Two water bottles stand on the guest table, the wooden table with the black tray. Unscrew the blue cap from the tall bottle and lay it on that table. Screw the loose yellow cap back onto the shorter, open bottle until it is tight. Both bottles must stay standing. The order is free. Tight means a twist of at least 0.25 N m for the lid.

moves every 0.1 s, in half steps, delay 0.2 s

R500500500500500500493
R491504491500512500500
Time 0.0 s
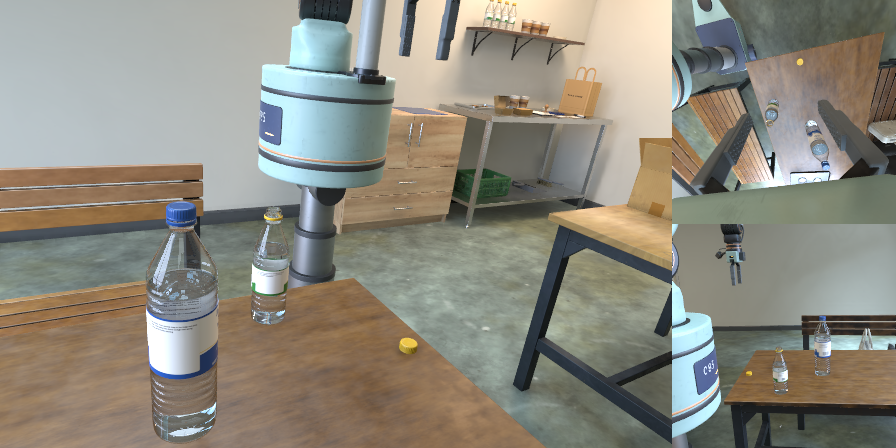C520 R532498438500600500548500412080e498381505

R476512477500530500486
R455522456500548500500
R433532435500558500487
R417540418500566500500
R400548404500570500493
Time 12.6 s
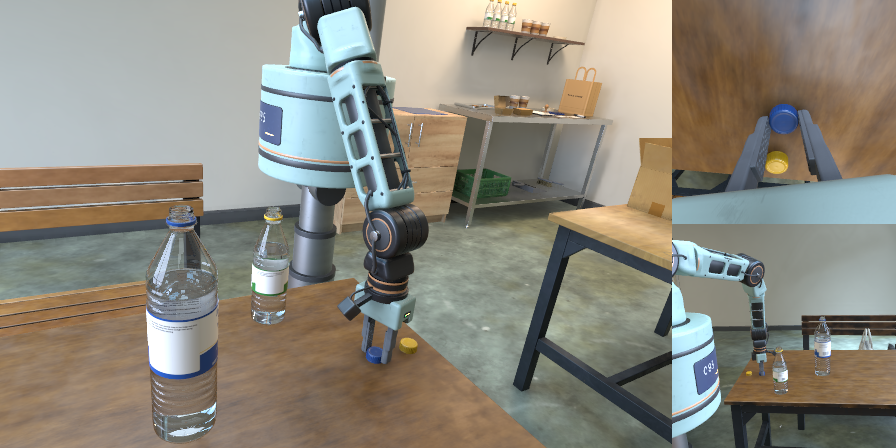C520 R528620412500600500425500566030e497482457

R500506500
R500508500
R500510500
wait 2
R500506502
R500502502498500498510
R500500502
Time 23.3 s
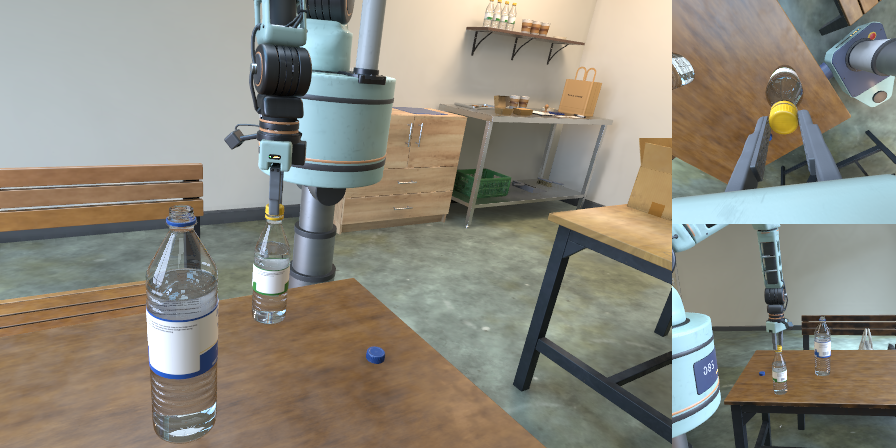C520 R480568437501600499510501600030e471419470

R501514506504642499500
R503516506504642499500
R503518506504642497500e545516487
R503520508504642497500
R503524508504642497500
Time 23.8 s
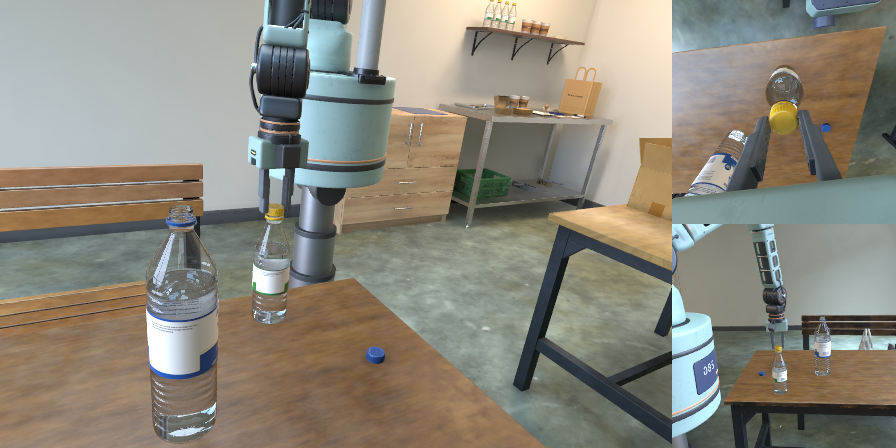C520 R480568437499600498588501548030e481419468

R503526508504642497500
R503530508503642495500
R505532509503640495500
R505536509501640496500
R505538509502640498500
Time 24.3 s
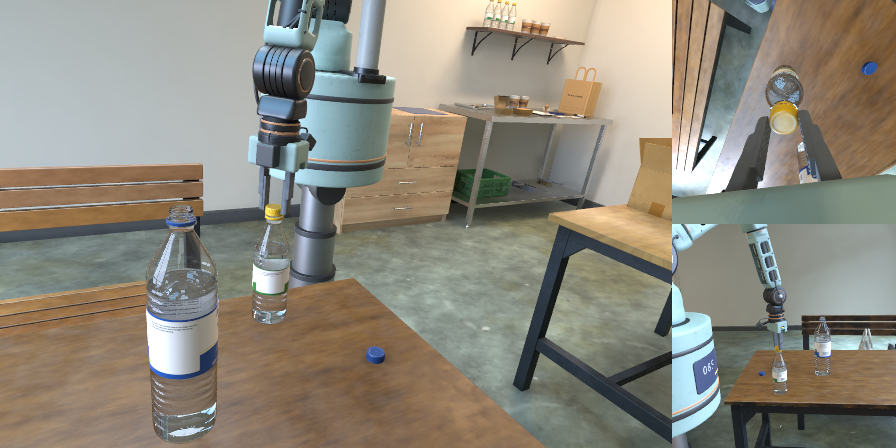C520 R479569437499600499589501454030e491420467

R505540509502642498500
R505542509502642498500
R505542507500642498500
R505542507500640498500
R505542507500638498500
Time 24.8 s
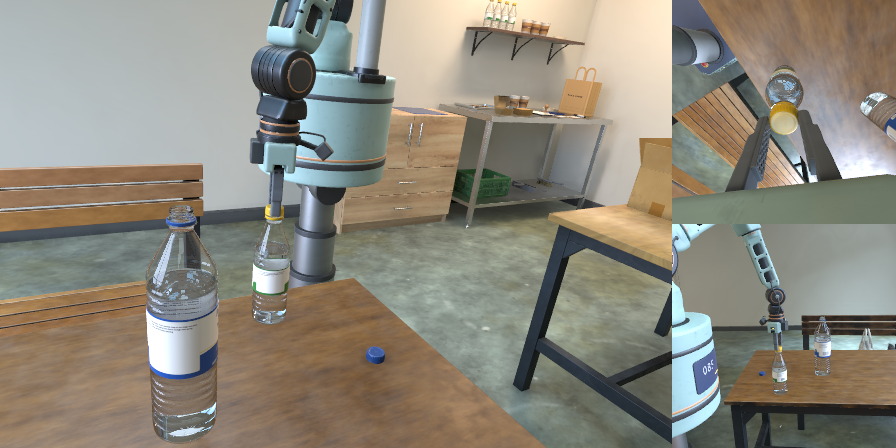C520 R479569437499600501512501401030e502422467

R505542507500630500500
R505542505500610500500
R509542505500588500500
R509542503500564500500e498530486
R508542501500546500500
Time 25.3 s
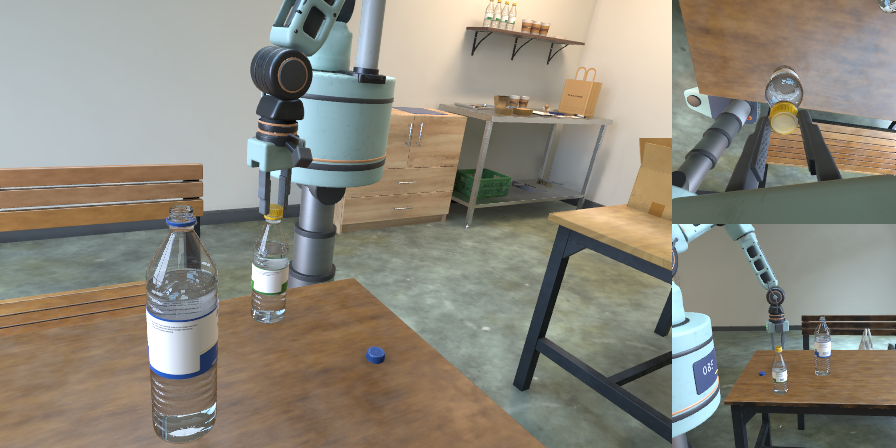C520 R479569438500600501429501430030e512426467

R506542499500528500500
R506542499500516500500
hold
hold
hold
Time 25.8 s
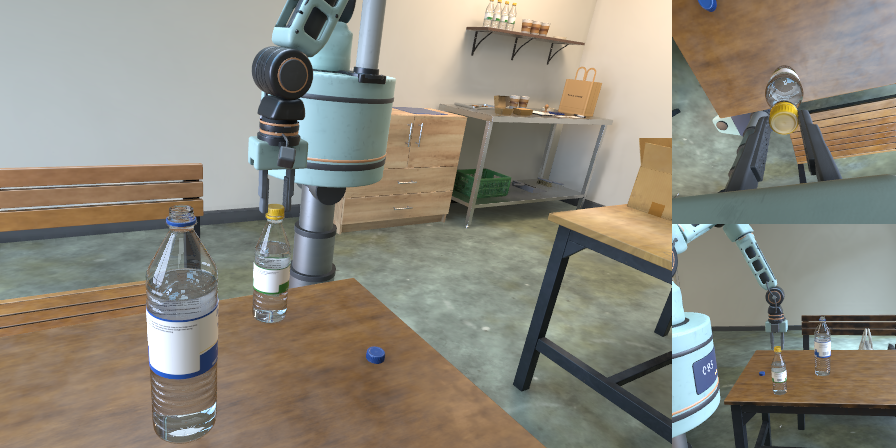C520 R480569438500600501411501455030e513426467

R502528502
R503516504498502500500
R502508502
R502502502498502500520
R502500500
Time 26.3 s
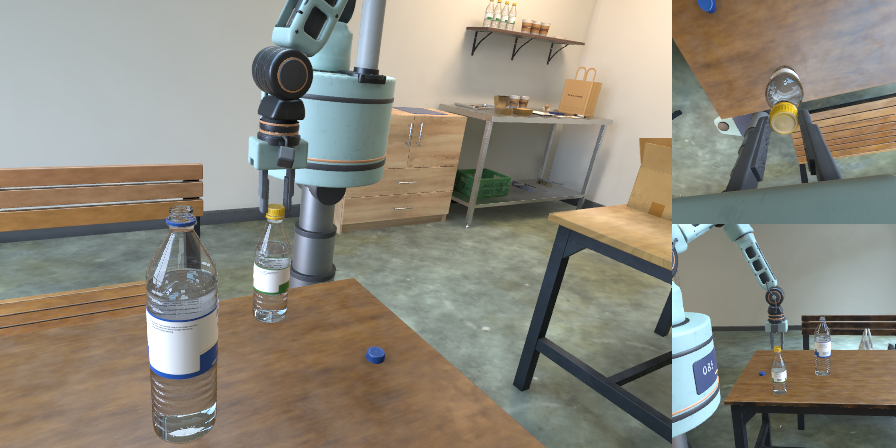C520 R480569438501600501410501456030e513426467

hold
hold
R500500500
hold
R500498500
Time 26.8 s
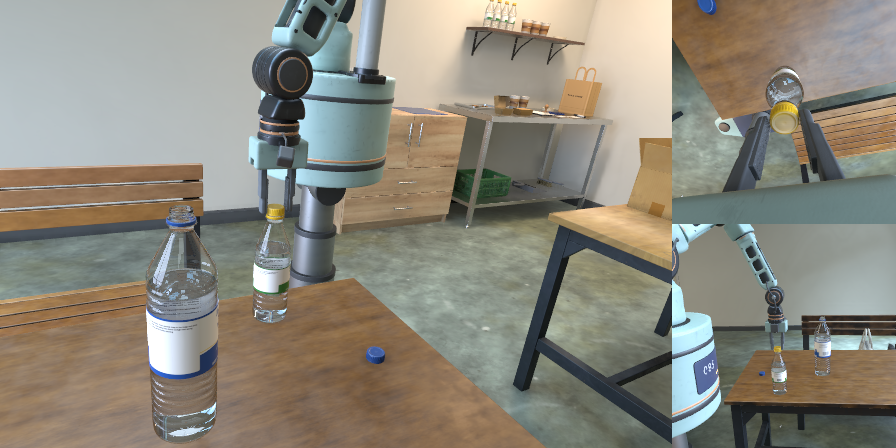C520 R480569438501600501410501456041e512425468

R500486500e493484507
R500468500500500500505e490468514
R500442502e490448526
R501422506500500500510e490430538
R503404518e488412552
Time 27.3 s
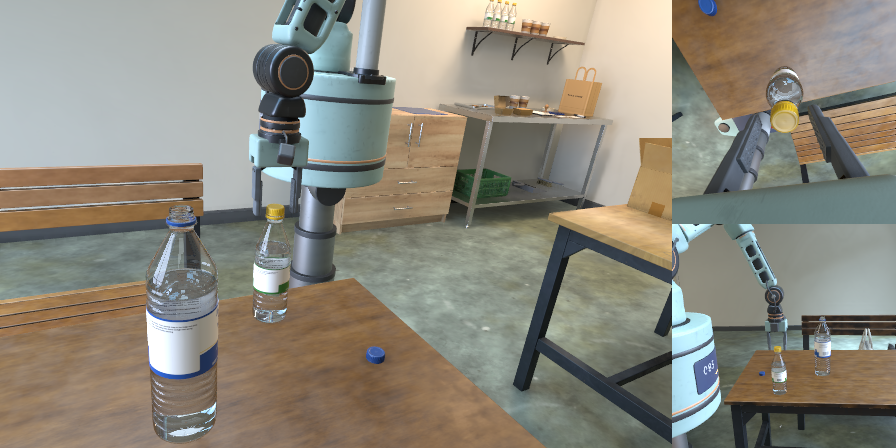C520 R480567438500600500410501456055e511423468

R505392532500500500509e488402565
R505394546e489400571
R506406552500500500505e487408571
R506426550e489428560
R506446540e495448549
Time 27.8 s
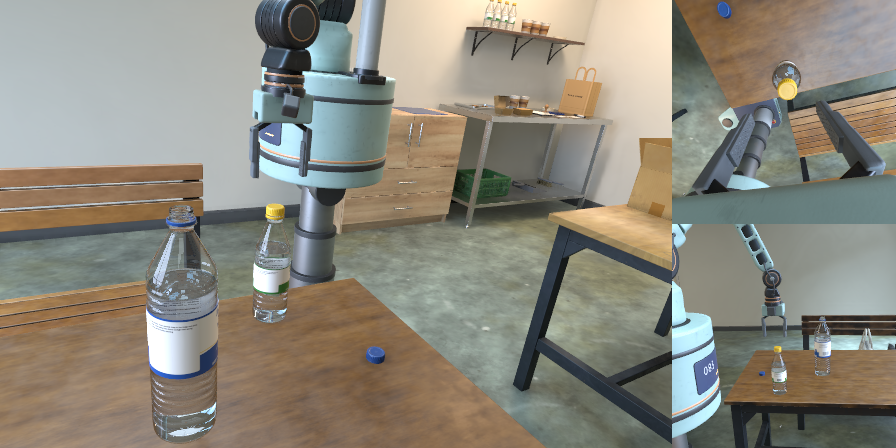C520 R480549442501600500410500456075e509406479

R504466526e501470530
Re502486516
hold
hold
hold
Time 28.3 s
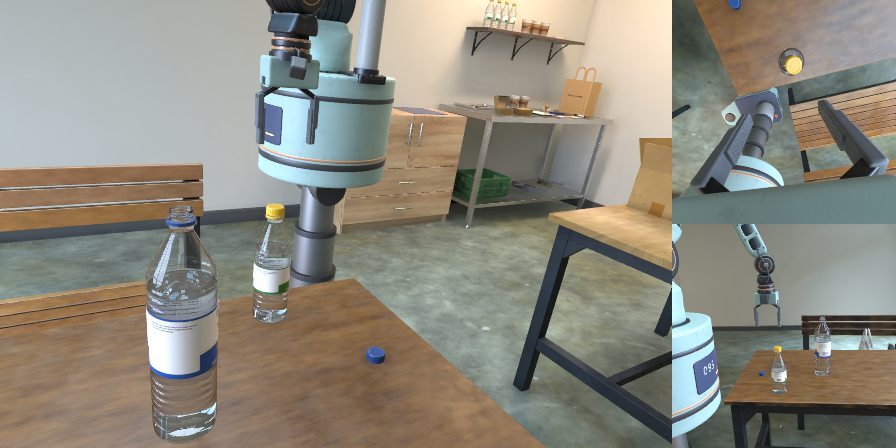C520 R482538449500600500410500456080e508395488

hold
hold
R498500498
hold
hold
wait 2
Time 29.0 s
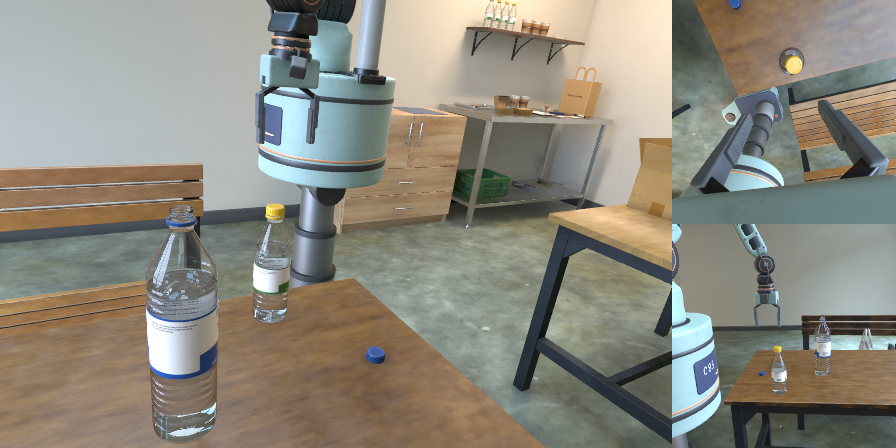C520 R481538449501600500410500456080e508395488

hold
hold
hold
hold
hold
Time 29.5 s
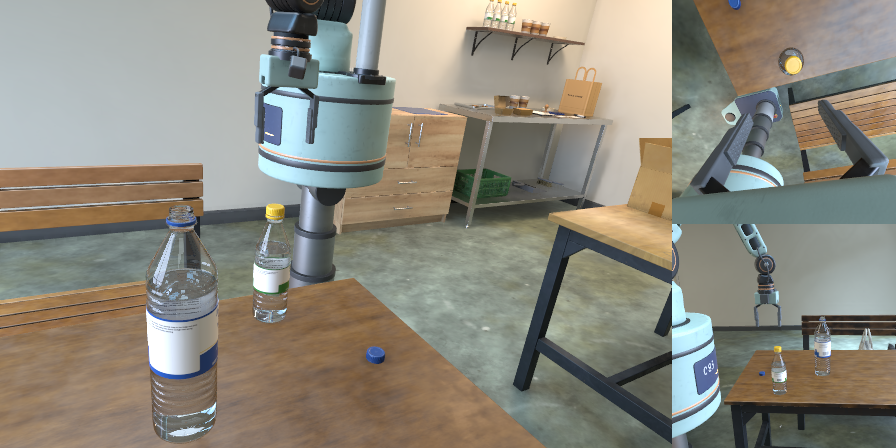C520 R481538449501600500410500456080e508395488

hold
hold
hold
hold
hold
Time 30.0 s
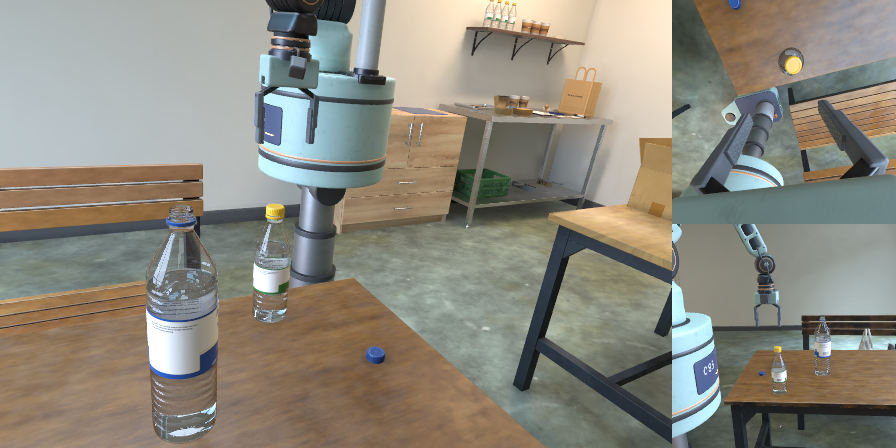C520 R481538449501600500410500456080e508395488

done
